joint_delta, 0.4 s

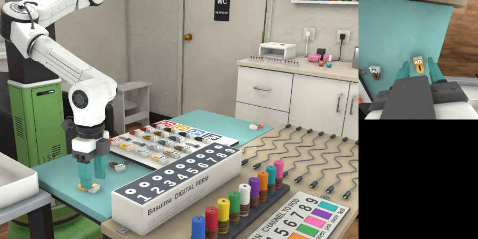R joints 74 77 -117 86 78 -63 2, 768 -343 35, 0 0 -100, 28 -96 0, 50. Torso joints 532. Base. Camera 1502 -888 494, -60 73 -31, 77 64 2

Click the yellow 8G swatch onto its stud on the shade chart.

R490478494472489512484460 B500500500
